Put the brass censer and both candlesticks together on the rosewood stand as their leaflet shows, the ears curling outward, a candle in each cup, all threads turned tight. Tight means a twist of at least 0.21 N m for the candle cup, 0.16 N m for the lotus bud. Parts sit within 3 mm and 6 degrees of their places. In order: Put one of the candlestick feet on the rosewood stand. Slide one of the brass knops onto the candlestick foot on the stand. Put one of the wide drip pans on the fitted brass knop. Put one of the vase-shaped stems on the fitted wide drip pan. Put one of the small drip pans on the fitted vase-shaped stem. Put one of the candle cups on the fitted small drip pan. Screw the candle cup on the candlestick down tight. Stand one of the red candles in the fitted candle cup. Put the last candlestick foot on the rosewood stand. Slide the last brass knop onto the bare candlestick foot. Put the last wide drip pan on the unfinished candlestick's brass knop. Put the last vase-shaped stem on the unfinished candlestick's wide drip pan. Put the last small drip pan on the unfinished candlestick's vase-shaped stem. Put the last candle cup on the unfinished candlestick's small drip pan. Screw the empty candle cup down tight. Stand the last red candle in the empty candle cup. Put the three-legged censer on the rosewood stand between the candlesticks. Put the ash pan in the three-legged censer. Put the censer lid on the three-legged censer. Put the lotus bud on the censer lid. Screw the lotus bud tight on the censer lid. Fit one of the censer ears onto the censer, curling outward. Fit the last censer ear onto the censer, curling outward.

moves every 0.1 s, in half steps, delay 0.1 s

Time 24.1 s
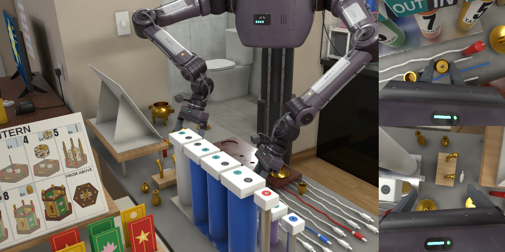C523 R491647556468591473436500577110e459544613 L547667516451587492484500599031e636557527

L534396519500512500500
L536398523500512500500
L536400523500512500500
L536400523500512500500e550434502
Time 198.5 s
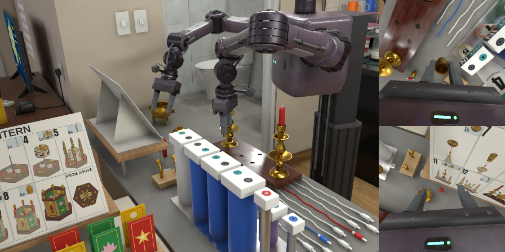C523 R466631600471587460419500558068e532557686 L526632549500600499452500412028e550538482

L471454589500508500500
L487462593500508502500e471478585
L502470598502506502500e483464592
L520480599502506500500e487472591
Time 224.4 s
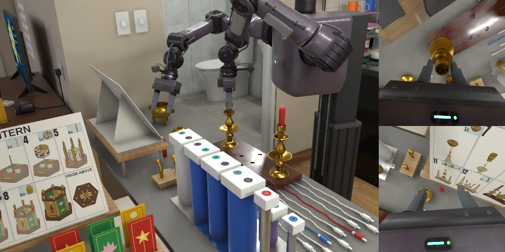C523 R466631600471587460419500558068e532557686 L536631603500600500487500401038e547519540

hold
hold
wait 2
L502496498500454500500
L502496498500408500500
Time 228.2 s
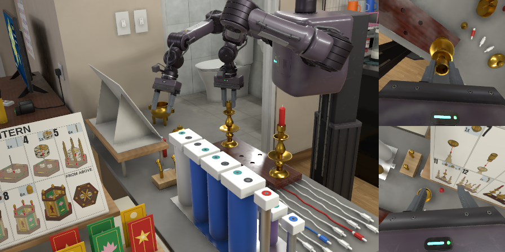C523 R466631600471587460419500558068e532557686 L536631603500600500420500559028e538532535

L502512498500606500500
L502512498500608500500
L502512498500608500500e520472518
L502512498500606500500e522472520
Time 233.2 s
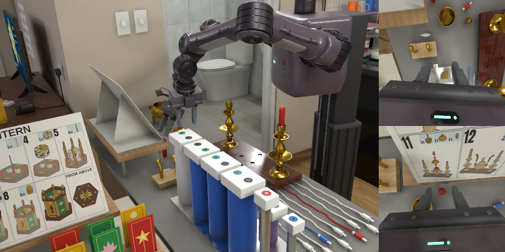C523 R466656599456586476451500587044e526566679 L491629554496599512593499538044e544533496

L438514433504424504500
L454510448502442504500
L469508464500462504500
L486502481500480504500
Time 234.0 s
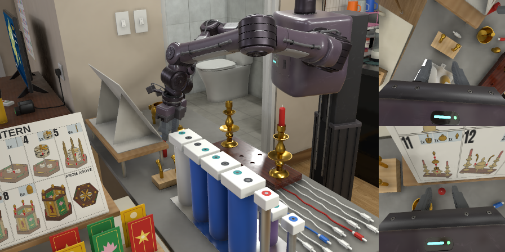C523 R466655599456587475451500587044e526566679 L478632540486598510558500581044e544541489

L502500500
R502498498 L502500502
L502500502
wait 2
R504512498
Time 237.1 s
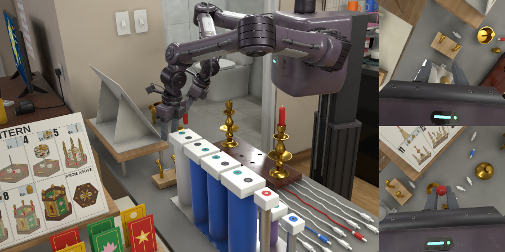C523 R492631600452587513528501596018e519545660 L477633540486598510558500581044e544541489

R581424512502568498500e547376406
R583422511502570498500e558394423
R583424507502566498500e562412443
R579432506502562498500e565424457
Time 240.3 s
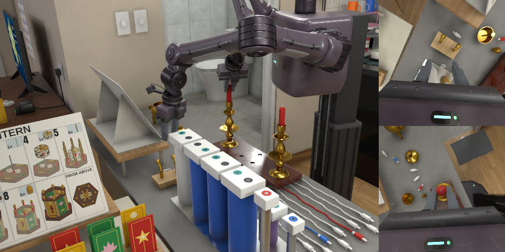C523 R536614604491587549599500517018e543503627 L478632540486598510558500581044e544541489

R502518502
R502512502
R504506502
hold
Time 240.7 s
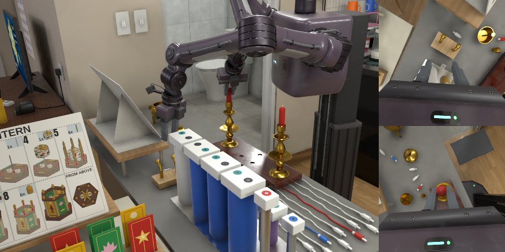C523 R536617604492586549599500517018e541505625 L477633540486598510558500581044e544541489

hold
R502500502500500498520
hold
hold
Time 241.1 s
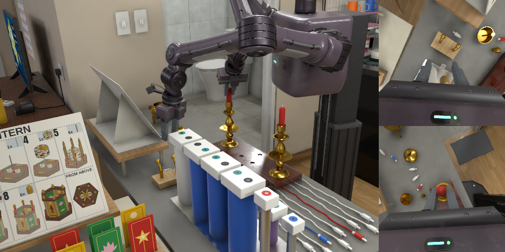C523 R536617604492586550599500517018e541505625 L478632540486598510558500581044e544541489

hold
hold
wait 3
R502476502
R502450502e530474520
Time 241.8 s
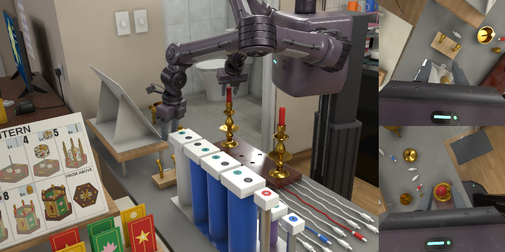C523 R536618604492587550599499517038e541505625 L478632540486598510558500581044e544541489

R502434502e540466527
R500430506498504500540e541470533
R491444519496514500540
R478468532496522500540
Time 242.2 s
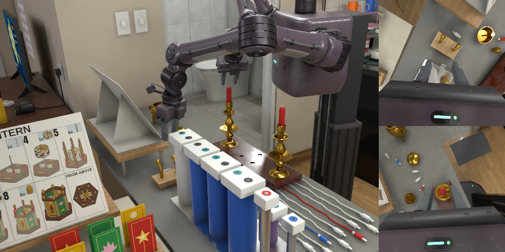C523 R536605604493587549599500515038e549498632 L478632540486598510558500581044e544541489

R465496545494530500540
R458518554492538501540
R451532564490546501540
R446538573488552503532e471532567
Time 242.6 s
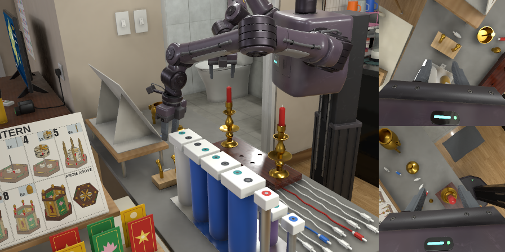C523 R529603613503589545600500493078e547500644 L478633540486598510558500581044e544541489

R442540577488554505500e477536568
R442540575488554505500e479540568
R440540575489556507500
R438540573491556509500e482556572
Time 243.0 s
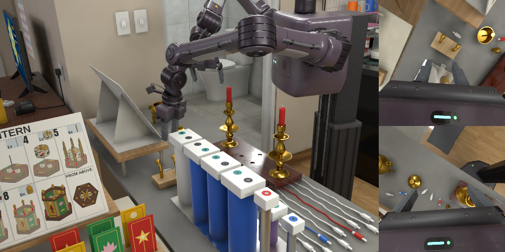C523 R516611629518593532589499454110e542507660 L478633540486598510558500581044e544541489

R436540573491554511500e480570574
R436540575493554511500e486572569
R436538575495556512500e489568557
R436538573495556512500e491560543
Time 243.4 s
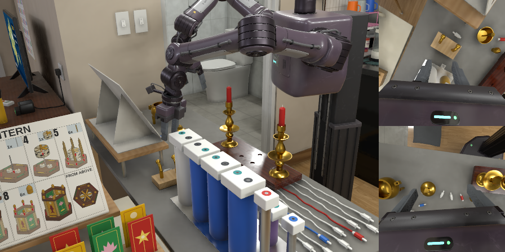C523 R501621645522596516562499421110e539521676 L477632540486598510558500581044e544541489

R434538574495554514500e493554533
R432538574497554514500
R432536572499556514500e487550517
R430536572499556514500e485554513
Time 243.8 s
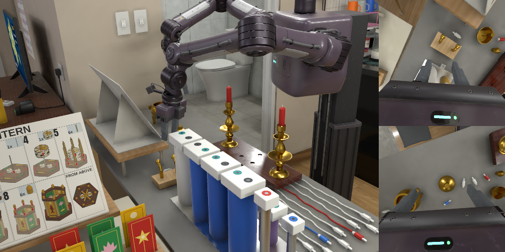C523 R486630662518598504524500403110e539533685 L477632540486598510558500581044e544541489

R430538576501554516500e483556507
R430536574501554516500e478554498
R434534572503554514500e473552488
R437534567505550514500
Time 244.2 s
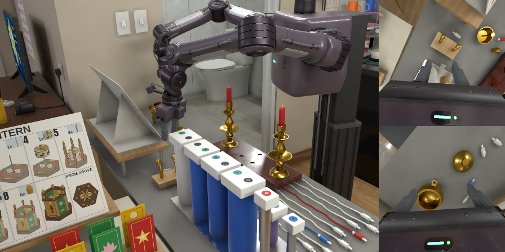C523 R471639679509600498482500402110e536545688 L477633540486598510558500581044e544541489

R448536552505540512500
R461536535503528510500
R477538518502516506500
R491536507502508504500e483540483
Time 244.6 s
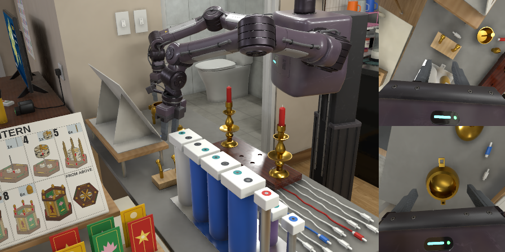C523 R459647692501600499453500412110e530554684 L477632540486598510558500581044e544541489

R498520498
hold
R502496496
hold
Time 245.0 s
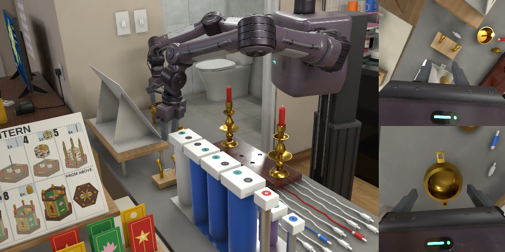C523 R458653693500600500449500414110e529558683 L477632540486598510558500581044e544541489

hold
R504498496
R504498494
R504502494
R505510494
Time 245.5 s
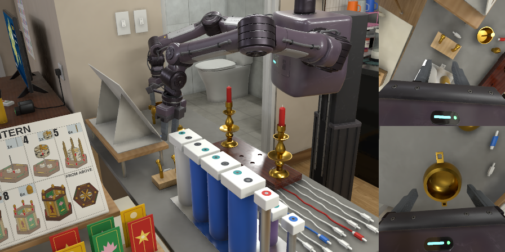C523 R458653693500600500450500414110e529558683 L477632540486598510558500581044e544541489

R506520496
R504528498
R504534498
R504536498
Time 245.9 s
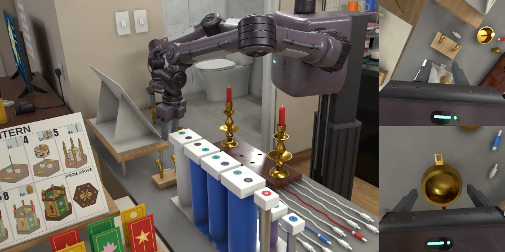C523 R458657692500600500450500414110e528561682 L477632540486598510558500581044e544541489

R504534500
R504530498
R504522498
R504514498
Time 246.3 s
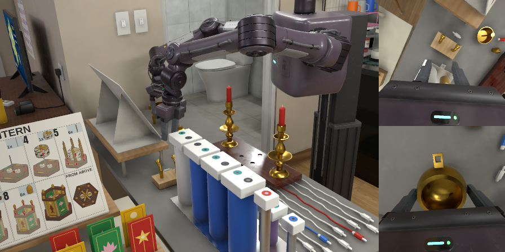C523 R458665692500600500450500414110e527565680 L477632540486598510558500581044e544541489

hold
hold
R504496498498500500460
R504498498500500500460
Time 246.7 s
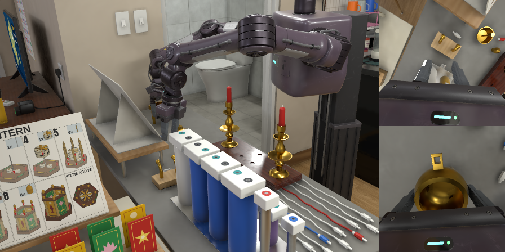C523 R458668692500600500450500414110e527567680 L477632540486598510558500581044e544541489

R504498498500500500460
hold
R504496498500500500490
R504496498500500502490
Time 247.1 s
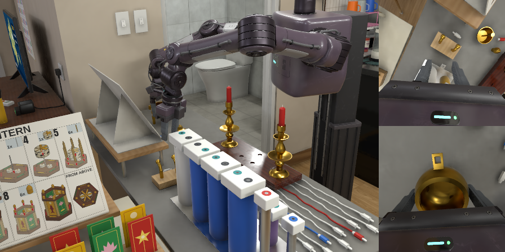C523 R458668692500600500450500414108e526567679 L477632540486598510558500581044e544541489

R504496498500500502490
hold
hold
hold
hold
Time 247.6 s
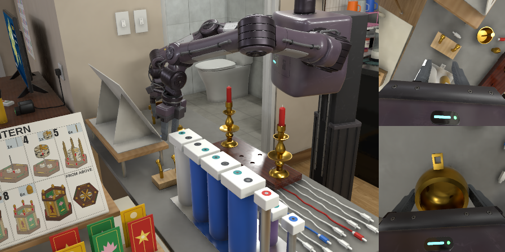C523 R458668692500600500450500414108e527567680 L477632540486598510558500581044e544541489

hold
R505478494500496500500
R507458487498492500500
R508444479500484502500
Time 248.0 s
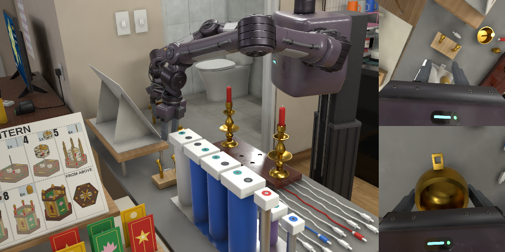C523 R458667692500600500451500413108e527566680 L477633540486598510558500581044e544541489

R516436471500476502500
R519440464500472500500
R517450463500470500500
R517458463500470500500
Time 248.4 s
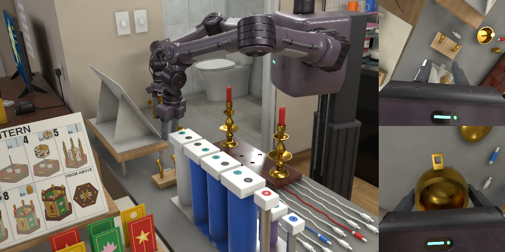C523 R460657687500600500466500406108e531559685 L477632540486598510558500581044e544541489

R515460465500470500500
R515460463498468500500
R519460462500468500500
R519462462500470500500
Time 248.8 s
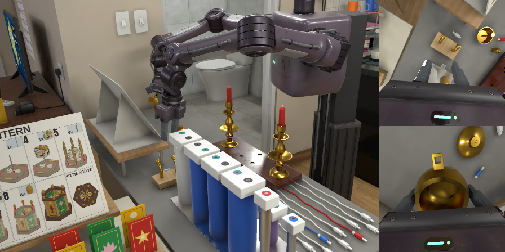C523 R463650679500600500489500401108e534555688 L477633540486598510558500581044e544541489

R517462463500470500500
R517464463500468500500
R517468463500468500500
R517470463500470500500
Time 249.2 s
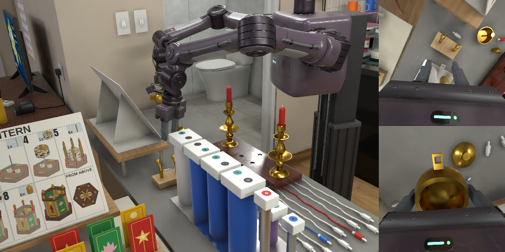C523 R466644671500600500514500401108e536551689 L477632540486598510558500581044e544541489

R517470463500470500500
R517470463500470500500
R517472463500470500500
R517474461500468500500
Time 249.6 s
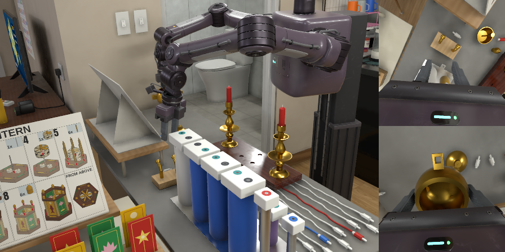C523 R470639664500600500537500407108e537549690 L477633540486598510558500581044e544541489

R517478463500468500500
R517478463500468500500
R517478463500470500500e491484487
R517478463500470500500e491486487
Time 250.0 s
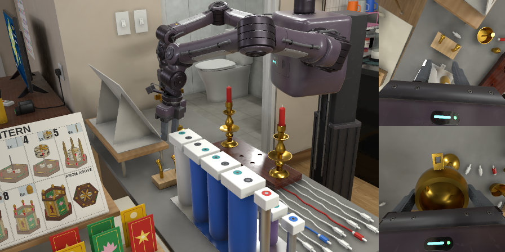C523 R473636656500600500558500419108e536547689 L477633540486598510558500581044e544541489

R517480463500468500500e491492489
R517482463500468500500e491492489
R517484463500470500500e489488485
R517484463500470500500e489490485
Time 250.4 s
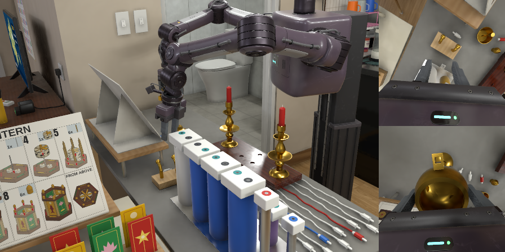C523 R476634648500600500576500435108e536545688 L477632540486598510558500581044e544541489

R517484463500470500500e489490485
R517484463500470500500e489488483
R519486462500468500500e489490483
R517488463500468500500e486492481
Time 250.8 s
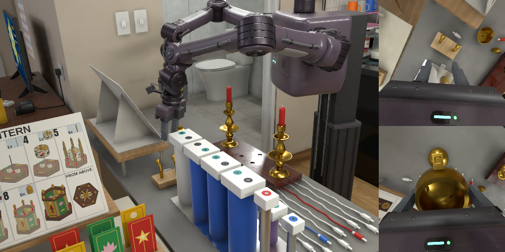C523 R479632640501600500589499455108e534543685 L477633540486598510558500581044e544541489

R517486463500470500500e486490481
R517488463500470500500e486492481
R517490463500468500500e486494481
R517490465500468500500e486490477
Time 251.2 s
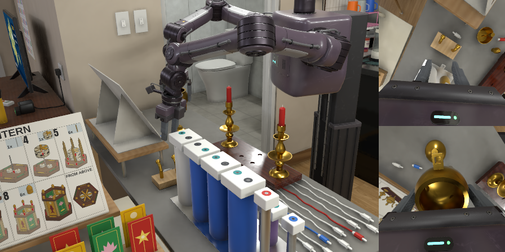C523 R482632632501600500597499478108e532542682 L477632540486598510558500581044e544541489

R517488463500470500500e488490481
R517490465500470502500e488492481
R519492464500468500500e486492477
R517490465500468500500e486490475
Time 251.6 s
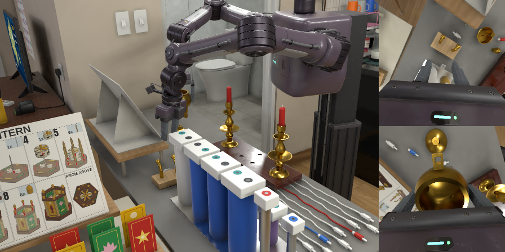C523 R485632624500600500600500502108e530540679 L477633540486598510558500581044e544541489

R517490465500470500500e486492475
R519492464500470500500e488492477
R519492464500470500500e488492475
R517492466500468502500e488492475
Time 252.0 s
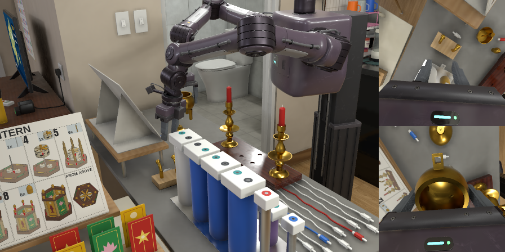C523 R489632617501600500597499526108e528539675 L477633540486598510558500581044e544541489

R519492466500468500500e488492475
R519494466500470500500e488494475
R519494466500470500500e488494475
R520494468500468500500e488494473
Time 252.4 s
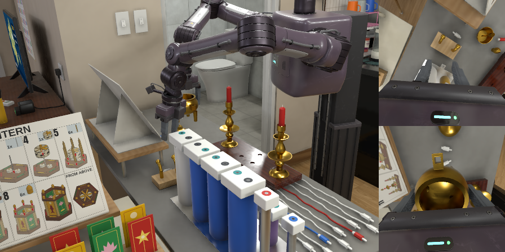C523 R492632610501600500587499548108e526537671 L477633540486598510558500581044e544541489

R520494468500468500500e490494473
R520494468500470500500e490494473
R520492468500470500500e490494473
R520494470500470500500e490496473
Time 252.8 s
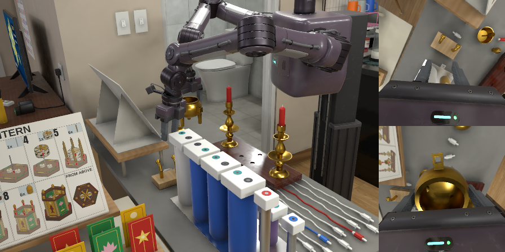C523 R496633603501600500573499568108e524536666 L477633540486598510558500581044e544541489

R520496470500470502500e492494473
R520494470498468502500e494492472
R520494470498468500500e494494472
R520496472500470500500e492496471
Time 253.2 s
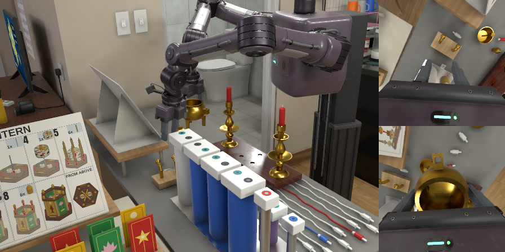C523 R500634596500600500555500584108e522535661 L477633540486598510558500581044e544541489

R520496470500470500500e491496469
R520496470500468500500e494496470
R520496472500468500500e494498470
R522496474500470500500e496494470
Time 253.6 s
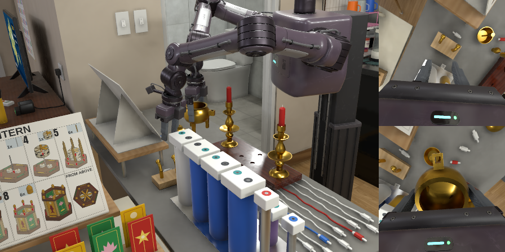C523 R503635590500600500533500594108e521534655 L477633540486598510558500581044e544541489

R522496474500470500500e496494470
R522498474500468500500e496496470
R522498474498468502500e496500474
R520498476500470502500e496500474
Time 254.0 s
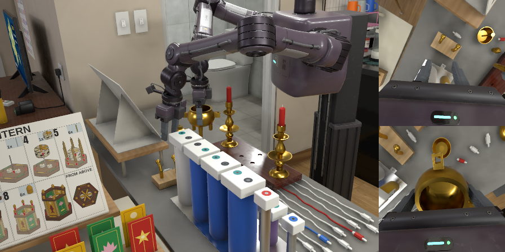C523 R508636584501600501509499600108e520533649 L477632540486598510558500581044e544541489

R522498476500470500500e497496468
R522498474500470500500e499494468
R522498476500470500500e500496472
R522496478500468500500e500498472
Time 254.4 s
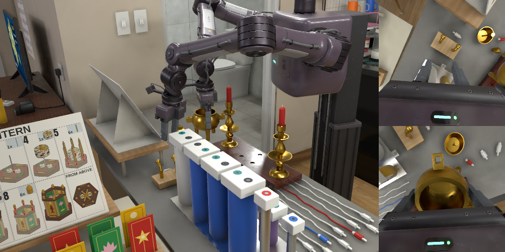C523 R512637578500600501485499599108e519532643 L477633540486598510558500581044e544541489

R522496478500468500500e500496474
R522498480498470500500e502496474
R522500480498470500500e502498472
R523498482500468500500e502498472
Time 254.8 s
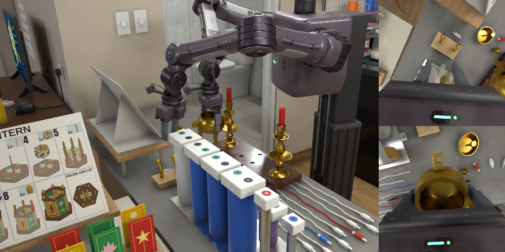C523 R516639573500600500462500592108e519532638 L477633540486598510558500581044e544541489

R522498480500468500500e502498472
R523498482500470500500e502498476
R523500484500470500500e502498478
R523500486498470500500e504498478
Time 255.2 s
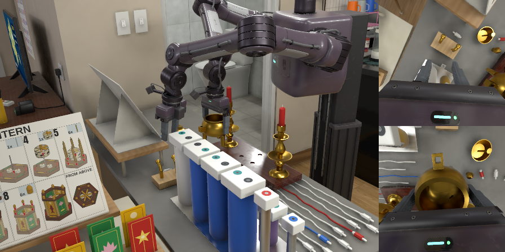C523 R521640569500600501441500580108e520531632 L477633540486598510558500581044e544541489

R523498488498470502500e506496477
R525498490500468502500e506494477
R525498490500468500500e504498478
R525498490500470500500e503500482
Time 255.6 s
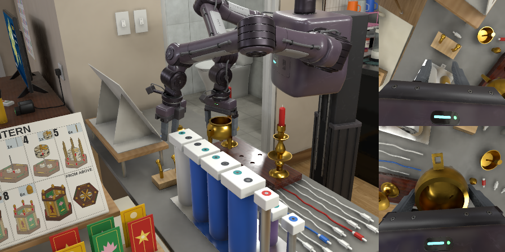C523 R526642566499600500423499564108e521531627 L477633540486598510558500581044e544541489

R523498492500472500500e505498484
R516496497500482500500e503498490
Re502498498
hold
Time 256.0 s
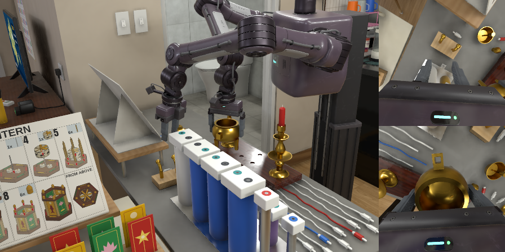C523 R530643564500600501412499547108e521530624 L477633540486598510558500581044e544541489

hold
R502492502
hold
R508494501500492500500
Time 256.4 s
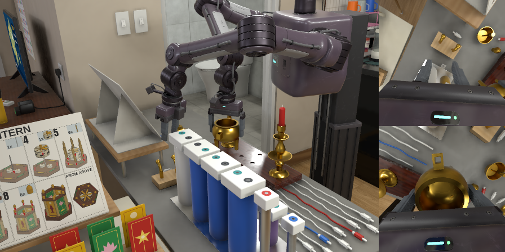C523 R530643564500600501412499547108e521530624 L477633540486598510558500581044e544541489

R518498499500480500500
R526500498500470500500
R528498498500468500500
R526498500498470500500
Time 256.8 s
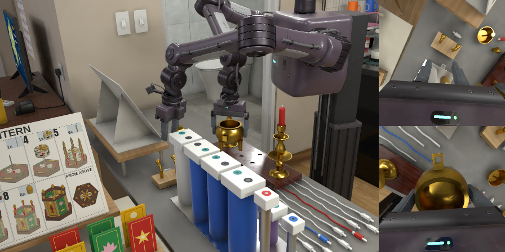C523 R533645563500600501405500532108e522530622 L477633540486598510558500581044e544541489

R526500504498470500500e509494487
R529502508500468500500e509494485
R529500510500468500500e507496489
R529500510500470500500e505496492
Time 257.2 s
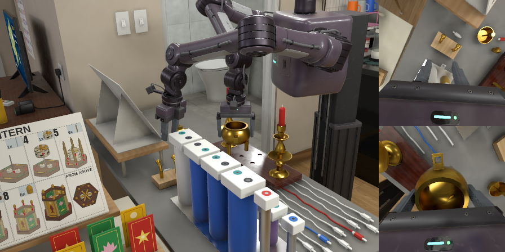C523 R539647564500600500400500508108e523529619 L477633540486598510558500581044e544541489

R529500512500470500500e505496492
R531500514500470500500e505496494
R529502516500470500500e507496491
R529504516500468500500e505498492
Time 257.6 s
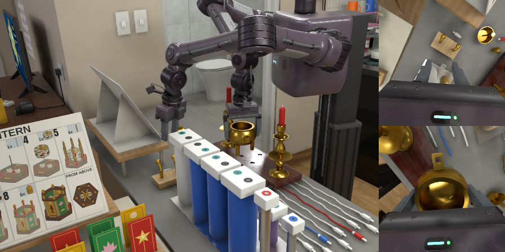C523 R545649566500600500401500485108e524528617 L477633540486598510558500581044e544541489

R529504516500468500500e505502490
R531506516500470500500e503500492
R531508516500470500500e503502490
R527510512498474500500e505504488
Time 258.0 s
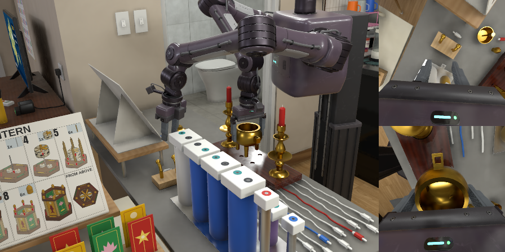C523 R551652569499600501408500461108e525528614 L477633540486598510558500581044e544541489

R519512511500480498500e503508488
R513510507500488500500e501508490
R506500504e502506496
Re502498504
